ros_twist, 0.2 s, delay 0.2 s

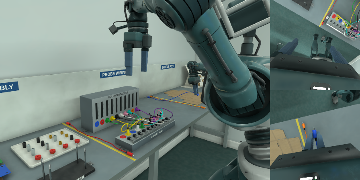R 262 -633 130, -22 5 -97, 23 97 0, 13. L 362 206 377, 0 0 -100, 0 -100 0, 110. Base. Camera 95 779 450, 42 -88 -22, -90 -43 1

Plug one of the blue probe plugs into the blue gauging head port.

right_twist: {linear: {x: 0.102, y: 0.080, z: 0.258}, angular: {x: -0.27, y: -1.07, z: -0.01}}
right_gripper: {position: 0.000}
left_twist: {linear: {x: 0.000, y: 0.000, z: 0.000}, angular: {x: 0.00, y: 0.00, z: 0.00}}
left_gripper: {position: 0.110}
cmd_vel: {linear: {x: 0.000, y: 0.000}, angular: {z: 0.00}}
